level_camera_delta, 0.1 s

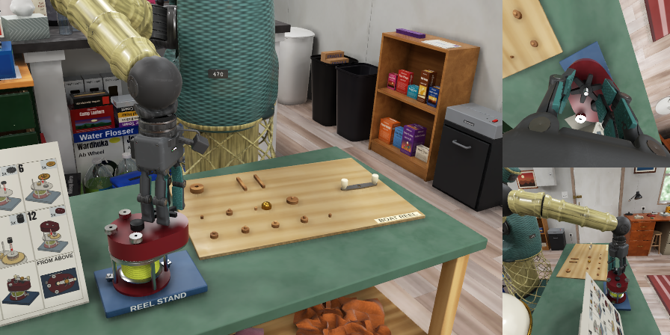R -153 464 821, 0 100 0, -33 0 -95, 48. Camera 631, 1 42 91, 100 -2 0

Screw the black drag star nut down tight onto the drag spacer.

R499500501500555500490
